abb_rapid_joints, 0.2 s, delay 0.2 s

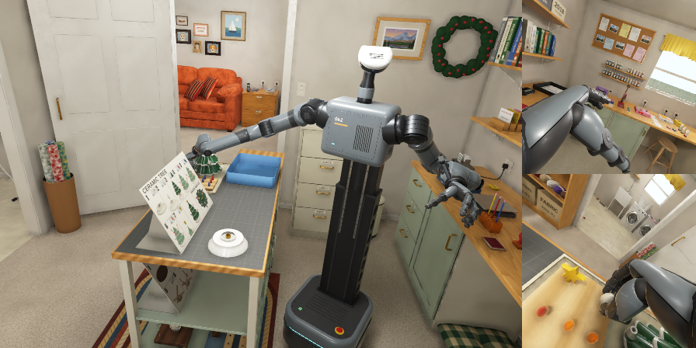R joints -13 61 10 53 49 -37 33, 281 -852 48, -1 0 -100, 44 -90 -1, 14, tips 16 30 123, 25 62 124, 6 60 124, -13 55 121. L joints -52 17 44 140 -112 29 -137, 369 419 339, 83 -33 -46, -47 -86 -22, 96, tips 17 13 122, 29 -106 123, 6 -107 125, -18 -107 121. Torso joints 799. Base. Camera 1453 450 836, -75 -51 -41, -58 81 5
T_ROB_R: MoveAbsJ [-13.4,61.2,10.0,52.6,49.0,-37.4,32.8], vmax, fine, tool0;
T_ROB_R: g_MoveTo 14.2;
T_ROB_R: Set_thumb [16.2,30.3,123.0];
T_ROB_R: Set_index [24.9,62.0,124.3];
T_ROB_R: Set_middle [5.6,60.2,124.3];
T_ROB_R: Set_ring [-13.3,55.4,120.9];
T_ROB_L: MoveAbsJ [-52.1,17.0,44.2,140.1,-112.2,28.5,-136.5], vmax, fine, tool0;
T_ROB_L: g_MoveTo 96.0;
T_ROB_L: Set_thumb [16.8,12.6,122.0];
T_ROB_L: Set_index [29.1,-106.0,123.5];
T_ROB_L: Set_middle [5.6,-106.9,124.6];
T_ROB_L: Set_ring [-18.0,-107.0,121.0];
Set_torso [799.4];
Set_base [0.0,0.0,0.0];

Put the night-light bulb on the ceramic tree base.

T_ROB_R: MoveAbsJ [-23.3,64.3,14.4,64.6,51.0,-40.2,35.8], vmax, fine, tool0;
T_ROB_R: g_MoveTo 0.0;
T_ROB_R: Set_thumb [17.4,39.8,120.7];
T_ROB_R: Set_index [24.9,56.1,122.5];
T_ROB_R: Set_middle [5.6,56.1,122.8];
T_ROB_R: Set_ring [-13.4,55.1,120.6];
T_ROB_L: MoveAbsJ [-52.3,17.1,44.2,140.0,-111.8,28.3,-136.8], vmax, fine, tool0;
Set_base [0.1,0.0,0.0];
